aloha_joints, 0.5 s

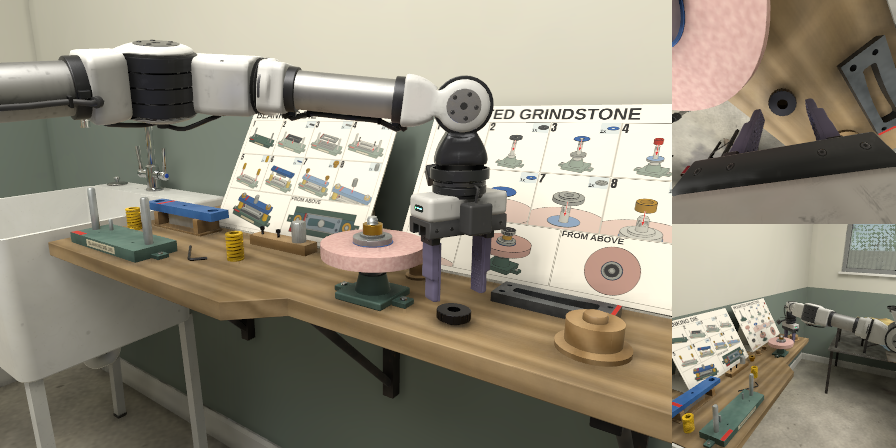R joints -10 96 101 59 79 83 58, 866 -217 47, 0 -1 -100, 96 -27 0, 58. Torso joints 636. Base. Camera 377 -598 277, 60 77 -23, 79 -62 -2
[-0.172, 1.673, 1.769, 1.028, 1.373, 1.448, 1.014, 0.53, 0.636, 0.000, 0.000, 0.000]

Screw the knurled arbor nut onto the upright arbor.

[-0.175, 1.656, 1.779, 1.035, 1.385, 1.426, 1.013, 0.53, 0.635, 0.000, 0.000, 0.000]
